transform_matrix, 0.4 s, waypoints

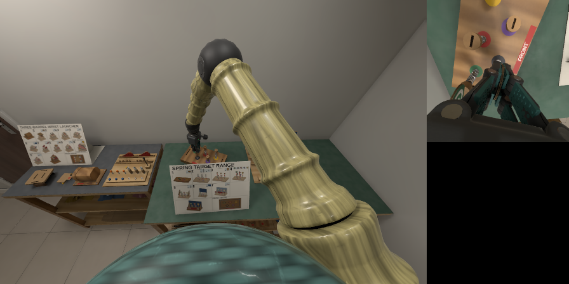R 796 61 926, 0 0 -100, -89 45 -1, 2. Base. Camera 131 -7 1665, 70 -5 -71, -8 -100 0
matrix: -0.448 -0.894 0.004 0.796 -0.894 0.448 -0.004 0.061 0.002 -0.005 -1.000 0.926; gripper: 0.002
base: 0.000 0.000 0.000

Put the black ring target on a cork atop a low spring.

matrix: -0.448 -0.894 0.004 0.796 -0.894 0.448 -0.004 0.062 0.002 -0.006 -1.000 0.918; gripper: 0.000
base: 0.000 0.000 -0.001
